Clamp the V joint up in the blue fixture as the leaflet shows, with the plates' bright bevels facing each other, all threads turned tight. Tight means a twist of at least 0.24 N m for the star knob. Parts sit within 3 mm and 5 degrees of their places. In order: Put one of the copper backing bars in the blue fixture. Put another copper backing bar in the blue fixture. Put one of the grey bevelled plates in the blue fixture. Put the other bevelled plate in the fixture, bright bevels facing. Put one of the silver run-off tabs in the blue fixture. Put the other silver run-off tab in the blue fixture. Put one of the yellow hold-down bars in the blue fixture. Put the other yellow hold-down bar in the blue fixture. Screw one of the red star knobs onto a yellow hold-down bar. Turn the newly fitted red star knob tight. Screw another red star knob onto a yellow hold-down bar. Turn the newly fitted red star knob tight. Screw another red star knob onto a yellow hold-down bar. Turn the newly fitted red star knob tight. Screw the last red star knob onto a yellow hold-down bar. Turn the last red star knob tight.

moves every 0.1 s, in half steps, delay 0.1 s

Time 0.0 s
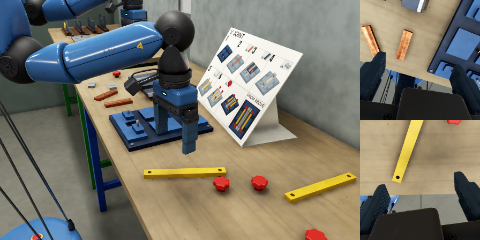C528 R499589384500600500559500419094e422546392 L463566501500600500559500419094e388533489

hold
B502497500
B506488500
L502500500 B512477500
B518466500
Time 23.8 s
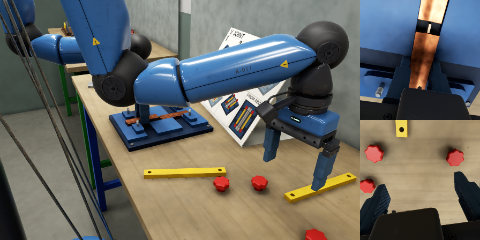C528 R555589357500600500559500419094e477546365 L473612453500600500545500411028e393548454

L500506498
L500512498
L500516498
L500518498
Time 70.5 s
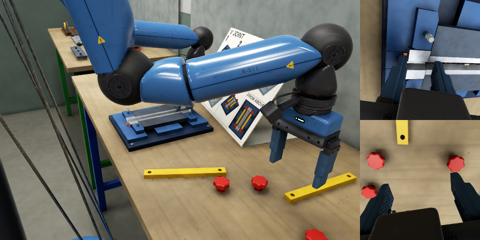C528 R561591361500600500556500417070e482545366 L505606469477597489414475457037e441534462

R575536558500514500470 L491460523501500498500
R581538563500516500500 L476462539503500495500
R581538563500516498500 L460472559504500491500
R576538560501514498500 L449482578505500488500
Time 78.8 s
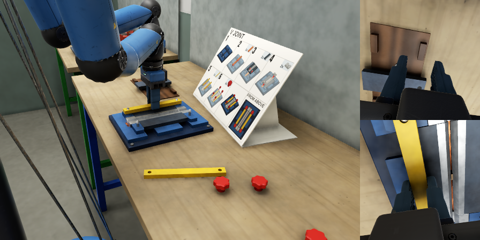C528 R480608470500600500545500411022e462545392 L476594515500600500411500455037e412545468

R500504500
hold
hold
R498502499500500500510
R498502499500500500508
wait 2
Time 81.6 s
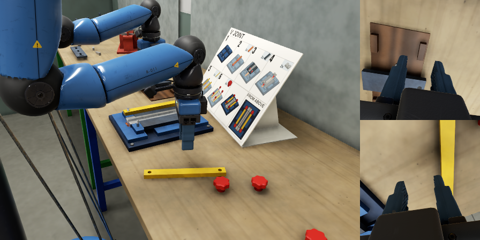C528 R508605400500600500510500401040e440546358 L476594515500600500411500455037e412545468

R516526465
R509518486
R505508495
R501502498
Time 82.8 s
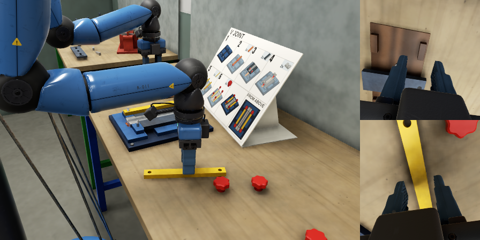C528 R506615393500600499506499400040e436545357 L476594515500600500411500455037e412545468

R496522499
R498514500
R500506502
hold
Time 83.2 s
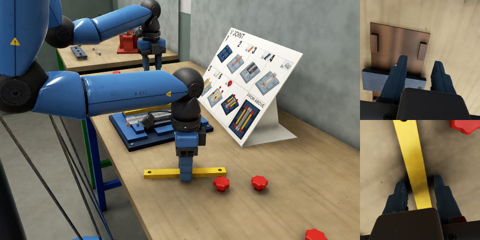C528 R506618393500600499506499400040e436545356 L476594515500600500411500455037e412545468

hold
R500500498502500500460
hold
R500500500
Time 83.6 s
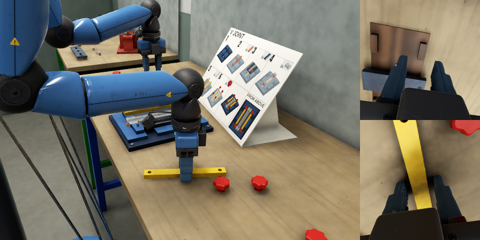C528 R506618393500600500506500400040e436545357 L476594515500600500411500455037e412545468

hold
hold
hold
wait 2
R500490500
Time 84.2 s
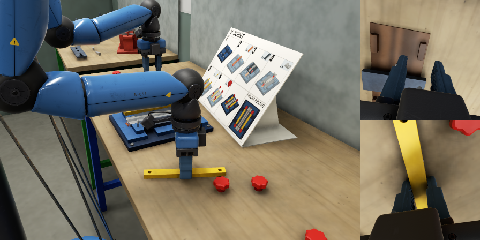C528 R506618393500600500506500400022e436545357 L476594515500600500411500455037e412545468

R500476500
R499456506500498500500
R495442515500496500500
R488440538500492500500
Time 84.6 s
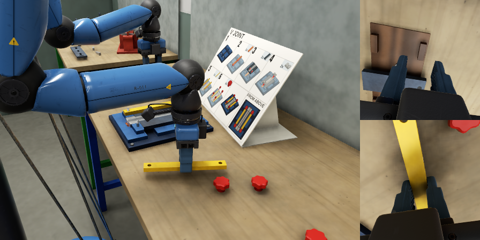C528 R506612394500600500507500400022e436545356 L476594515500600500411500455037e412545468

R481448560500488500500
R477460584500484500500
R471470602500480500500
R469480610500476502500
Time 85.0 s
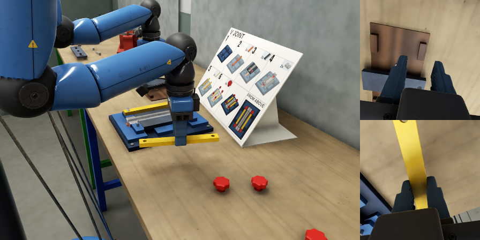C528 R502602409501600500517500402022e441546354 L476594515500600500411500455037e412545468

R469488610500476502500
R469492610500478500500
R468496608502478500500
R471502595502480501500
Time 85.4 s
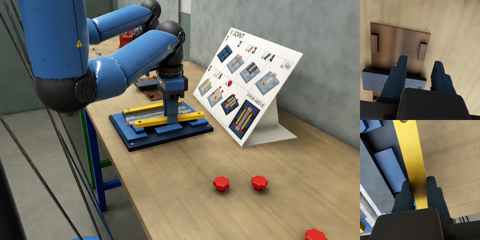C528 R495600433501600499534499406022e454548363 L476594515500600500411500455037e412545468

R477508577500484502500
R485510551500490500500
R493508524502494500500
R498504509
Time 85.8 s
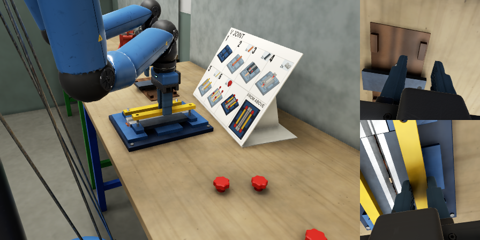C528 R491602448500600500545500411022e460548374 L476594515500600500411500455037e412545468

hold
hold
hold
hold
R500498500
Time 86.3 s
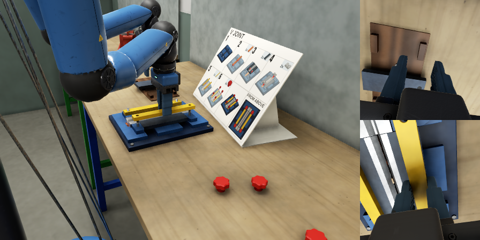C528 R491602448500600500545500411022e460548375 L476594515500600500411500455037e412545468

R500500500
R500502500
R500504498
hold
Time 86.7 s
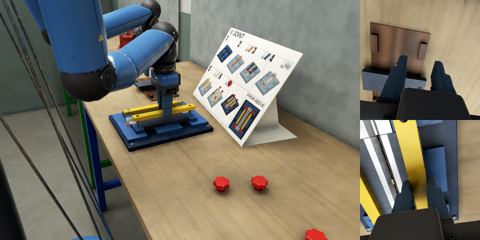C528 R491603448500600500545500411022e460548375 L476594515500600500411500455037e412545468

R498500499
R498500499
R498502499
R500504500
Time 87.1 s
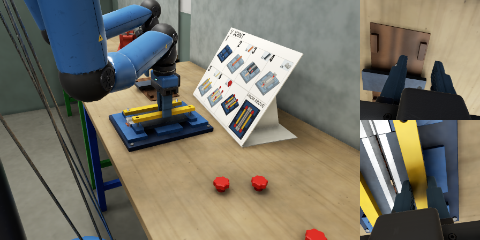C528 R491604448500600500545500411022e459548374 L476594515500600500411500455037e412545468

R500506500
R500506500
R500508500
R500508500
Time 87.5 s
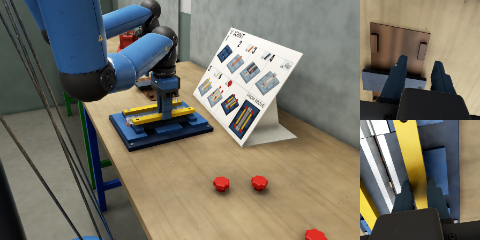C528 R491606448500600500545500411022e460548374 L476594515500600500411500455037e412545468

R500508500
R500508500
R500504500
hold
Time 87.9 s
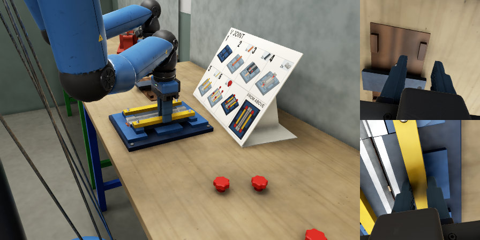C528 R491608448500600500545500411022e460548374 L476594515500600500411500455037e412545468

hold
R498502499500500500510
R498502499500500500508
hold
hold
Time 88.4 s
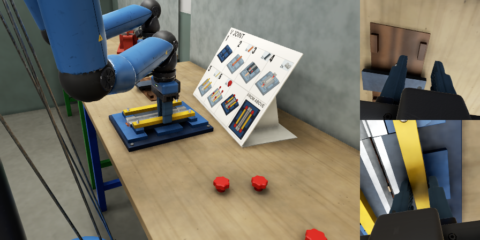C528 R491609448500600500545500411032e460548374 L476594515500600500411500455037e412545468

R500496500
R500488500
R503478497500498500522
R507466488500490500500
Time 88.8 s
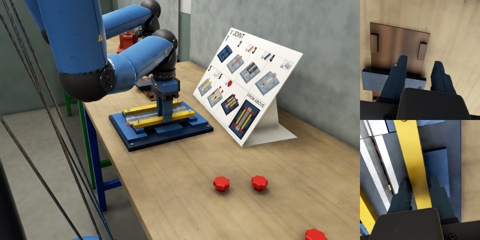C528 R491607448500600500545500411030e459548374 L476594515500600500411500455037e412545468

R515462470500478500500
R528470446500460500500
R541482422498442500500
R548494408498430500500
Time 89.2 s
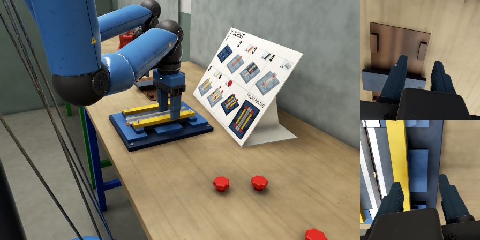C528 R497600437500600500570500428052e457548368 L476594515500600500411500455037e412545468

R553502403500424500500
R553506401500424498500
R551510404500426498500
R552512406500426498500
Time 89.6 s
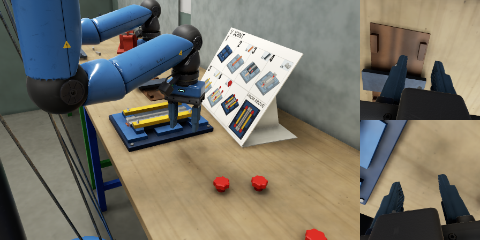C528 R508601415499600501597501478052e449548361 L476594515500600500411500455037e412545468

R554514405498426499500
R553514403498426499500
R553514403500426498500
R549516410500430498500
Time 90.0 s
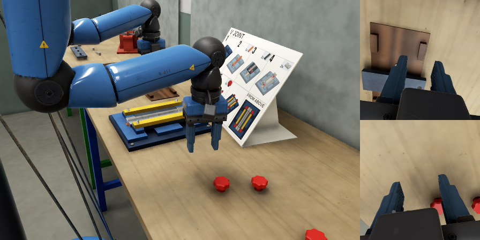C528 R519604394499600501594500534052e446548363 L476594515500600500411500455037e412545468

R545518420498438499500
R535518438498452499500
R520516464498472499500
R510512483498488499500
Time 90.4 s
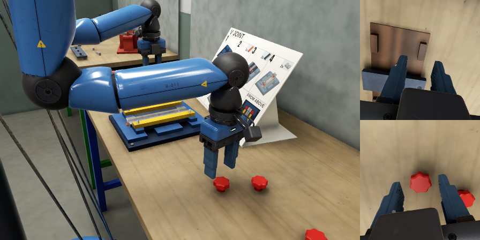C528 R526607380499600501576500565052e448548366 L476594515500600500411500455037e412545468

R503504493500496498500
hold
R500500500
hold
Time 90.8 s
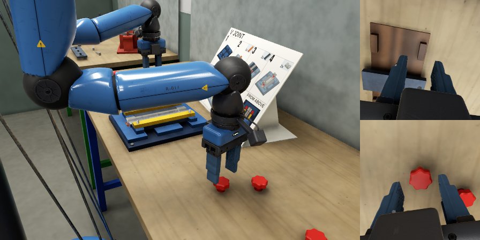C528 R527608379500600500575500566052e448548366 L476594515500600500411500455037e412545468

R502504501
R500510502
R500518500
R500528500
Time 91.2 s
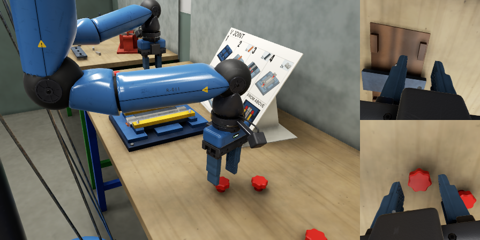C528 R527611379500600500575500566052e448548366 L476594515500600500411500455037e412545468

R500530500
R500522500
R500512500
hold
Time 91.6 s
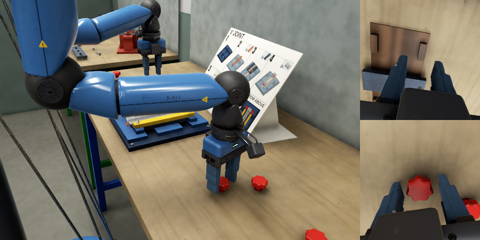C528 R527616380500600500575500566052e449548366 L476594515500600500411500455037e412545468

hold
R500498498498500500460
R500500498498500500460
R500500500500500500460
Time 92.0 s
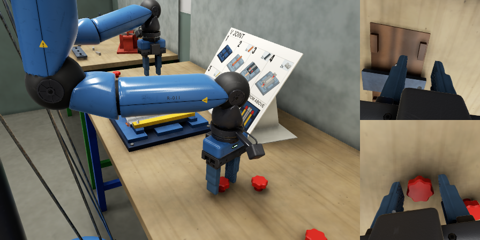C528 R527616379500600500575500566052e449548366 L476594515500600500411500455037e412545468

hold
hold
R500500500500500500463
hold
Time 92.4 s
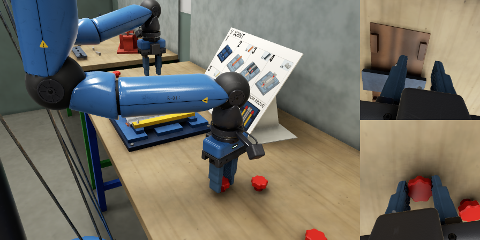C528 R527616379500600500575500566034e449548366 L476594515500600500411500455037e412545468

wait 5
R500488500
R498474500500498500500
R491458506500494500500
R483448516500486500500
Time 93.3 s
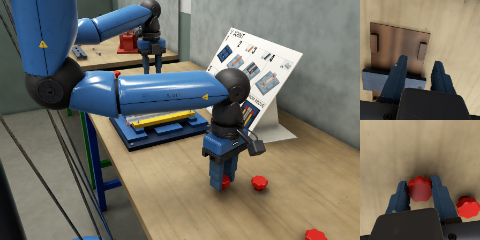C528 R527612380500600500574500567034e448548366 L476594515500600500411500455037e412545468

R464450537500466500500
R444460559500448500500
R427474575500434502500
R417482585500424502500
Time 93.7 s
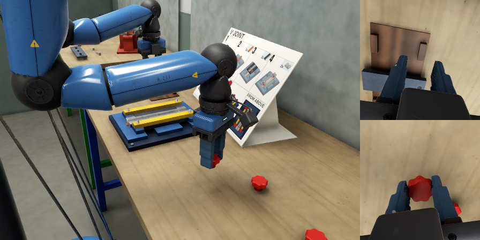C528 R519603388501600499556500583034e443547363 L476594515500600500411500455037e412545468

R413486591502420501500
R411488591502418501500
R412488589500418502500
R413488591500418502500
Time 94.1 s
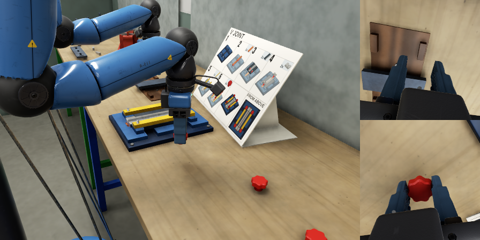C528 R501599407501600499499501600034e442546353 L475594515500600500411500455037e412545468

R411494593502418501500
R413498591502420501500
R423502582500428502500
R434506567500440502500
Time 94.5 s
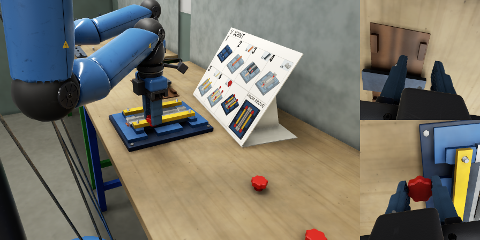C528 R479597429501600500436501576034e453548356 L476594515500600500411500455037e412545468

R455508546500460502500
R475510526500478502500
R491506513500490502500
hold
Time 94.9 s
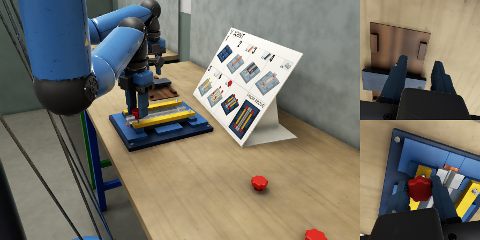C528 R471599438501600500418501557034e455548360 L475594515500600500411500455037e412545468

R500500500
hold
hold
R500502500
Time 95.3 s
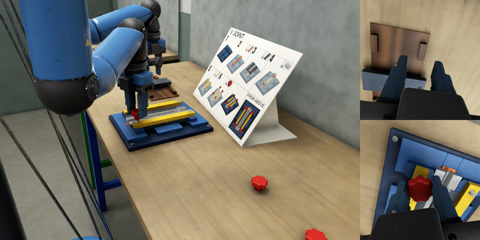C528 R471599438500600500417500556034e455548361 L476594515500600500411500455037e412545468

R500506500
R500510500
R500512500
R500510500502500500500
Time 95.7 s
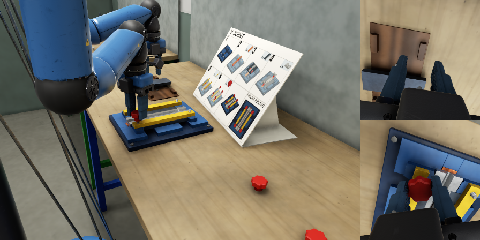C528 R471601438500600500417500556034e455548360 L476594515500600500411500455037e412545468

R498506500
R498504500
R500502500
hold
hold
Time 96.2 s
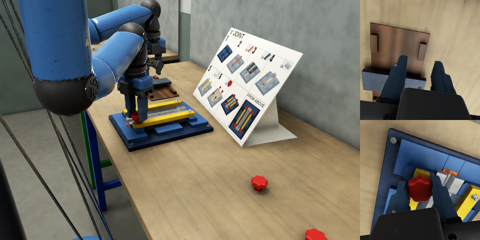C528 R471602438500600500417500556034e455548360 L476594515500600500411500455037e412545468

R500502500500548500500
R500502500500596500500
R500502500500610500500
R500502500500612500500
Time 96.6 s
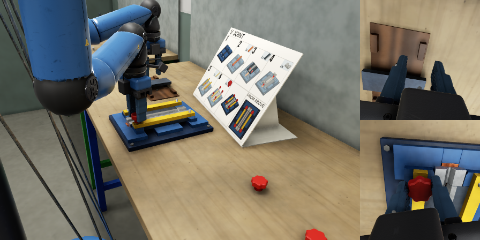C528 R471602438500600500451500587034e455548360 L475594515500600500411500455037e412545468

R500502500500614500500
R500502500500614500500
R500502500500614500500
R500502500500614500500
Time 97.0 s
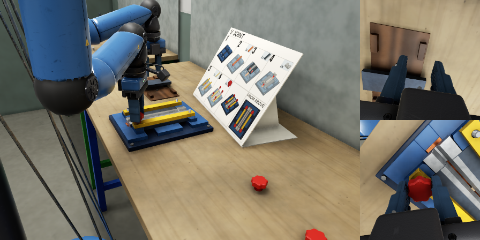C528 R471602438500600500534500594034e455548360 L475594515500600500411500455037e412545468

R500502500500614500500
R500502500500614500500
R500502500500614500500
R500502500500614500500
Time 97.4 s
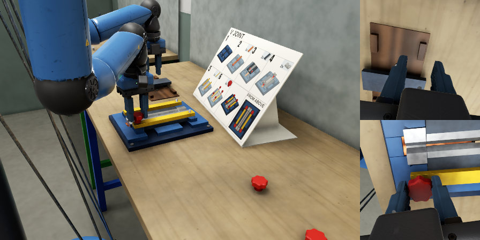C528 R471602438500600500590500544034e455548360 L475594515500600500411500455037e412545468

R500502500500614500500
R500502500500614500500
R500502500500614500500
R500502500500614500500
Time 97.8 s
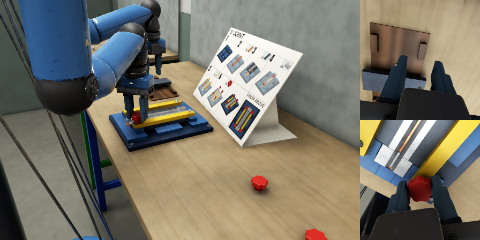C528 R471602438500600500587500451034e455548360 L475594515500600500411500455037e412545468

R500502500500614500500
R500502500500614500500
R500502500500614500500
R500502500500614500500
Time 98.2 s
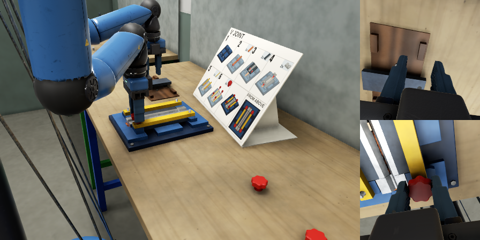C528 R471602438500600500519500402034e455548360 L475594515500600500411500455037e412545468

R500502500500614500500
R500502500500614500500
R500502500500614500500
R500502500500614500500
